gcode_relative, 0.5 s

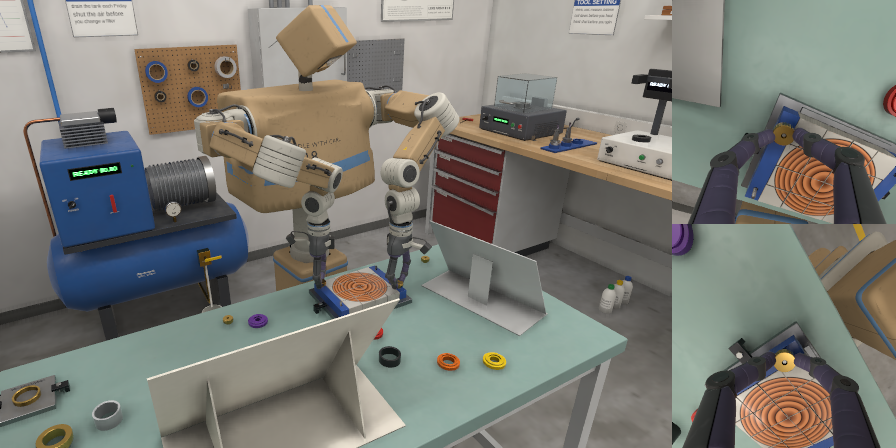R 225 -114 55, -1 0 -100, -70 71 0, 18, tips 0 -17 145, 0 18 146. L 360 49 56, 0 0 -100, 30 -95 0, 18, tips 0 18 145, 0 -17 146. Base. Camera 1143 -739 728, -73 54 -41, 60 80 -1

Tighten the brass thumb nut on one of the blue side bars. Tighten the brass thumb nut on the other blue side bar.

T1 G91 G1 X0.4 Y-0.5 Z-0.1 A-0.2 B-0.2 C-0.5 S15.8
T1 M100 (thumb) 0.0 -30.1 15.7
T1 M100 (index) 0.0 41.4 24.0
T2 G91 G1 X0.2 Y0.4 Z0.0 A0.0 B0.0 C0.0 S15.4
T2 M100 (thumb) 0.0 28.1 13.5
T2 M100 (index) 0.0 -39.3 23.5
